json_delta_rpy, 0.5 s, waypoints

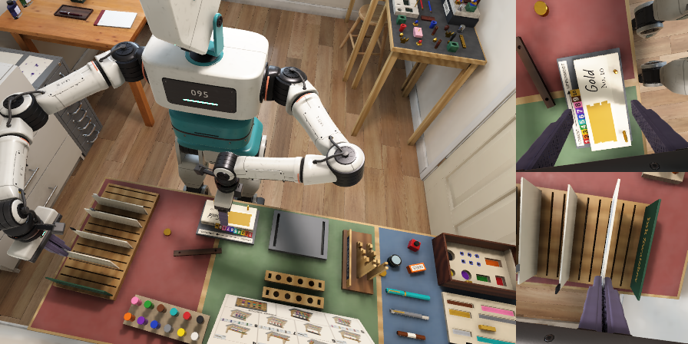R 559 -328 127, 0 0 -100, 100 -5 0, 2. L 326 109 95, 2 -1 -100, -100 3 -2, 93. Base. Camera 743 226 1032, -53 -4 -85, -16 99 5

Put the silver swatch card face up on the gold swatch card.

{"right": {"position": {"x": -37.1, "y": 48.2, "z": 68.0}, "rotation": {"roll": 4.5, "pitch": 12.2, "yaw": -10.0}, "grip": 0.00}, "left": {"position": {"x": 36.3, "y": -59.9, "z": 43.0}, "rotation": {"roll": -3.9, "pitch": -13.2, "yaw": -14.6}}}
